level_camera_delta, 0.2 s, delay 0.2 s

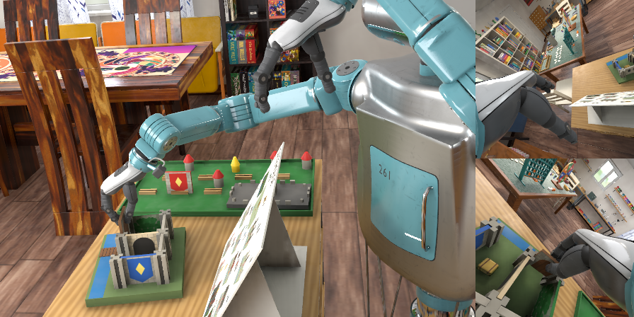R -313 627 1155, -3 100 1, -100 -3 -3, 2, tips 15 38 124, 21 55 125, 4 56 125. L 66 260 828, 0 100 0, 90 0 44, 96, tips 15 12 123, 21 -106 124, 4 -106 125. Base. Camera 734, -3 40 92, 100 8 0

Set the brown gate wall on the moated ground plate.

R500532500500499500498t501512496i499493497m501495498 L500500500 B500500500
